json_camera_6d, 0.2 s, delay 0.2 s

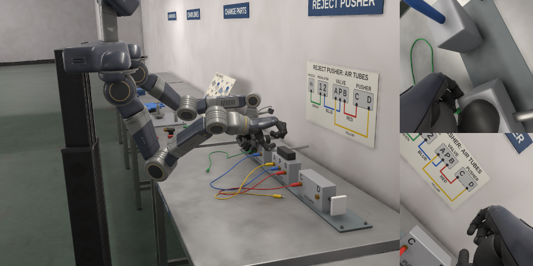R 260 34 1418, 65 73 22, 71 -68 17, 14, tips 17 26 106, 17 67 107, 6 44 75, -10 40 66, -22 39 59. L 232 90 1932, 17 93 -33, 43 -37 -82, 0, tips 10 -37 105, 19 -56 109, 7 -45 63, -10 -43 56, -22 -42 51. Base. Camera 631, -4 -97 -25
{"right": {"position": [0.260, 0.034, 1.418], "rotation": [-0.278, -0.045, 0.960, 0.710, -0.682, 0.174], "gripper": 0.014, "thumb": [0.017, 0.026, 0.106], "index": [0.017, 0.067, 0.107], "middle": [0.006, 0.044, 0.075], "ring": [-0.010, 0.040, 0.066], "little": [-0.022, 0.039, 0.059]}, "left": {"position": [0.232, 0.090, 1.932], "rotation": [0.887, 0.002, 0.462, 0.430, -0.369, -0.824], "gripper": 0.000, "thumb": [0.010, -0.037, 0.105], "index": [0.019, -0.056, 0.109], "middle": [0.007, -0.045, 0.063], "ring": [-0.010, -0.043, 0.056], "little": [-0.022, -0.042, 0.051]}, "base": [0.000, 0.000, 0.000]}

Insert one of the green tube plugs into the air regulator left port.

{"right": {"position": [0.261, 0.035, 1.418], "rotation": [-0.278, -0.045, 0.960, 0.711, -0.681, 0.174], "gripper": 0.014, "thumb": [0.017, 0.026, 0.106], "index": [0.017, 0.068, 0.107], "middle": [0.006, 0.044, 0.075], "ring": [-0.010, 0.040, 0.066], "little": [-0.021, 0.039, 0.060]}, "left": {"position": [0.237, 0.090, 1.933], "rotation": [0.911, -0.028, 0.412, 0.374, -0.372, -0.850], "gripper": 0.000, "thumb": [0.021, -0.059, 0.090], "index": [0.025, -0.030, 0.088], "middle": [0.007, -0.045, 0.063], "ring": [-0.010, -0.043, 0.056], "little": [-0.021, -0.042, 0.051]}, "base": [0.000, 0.000, 0.000]}
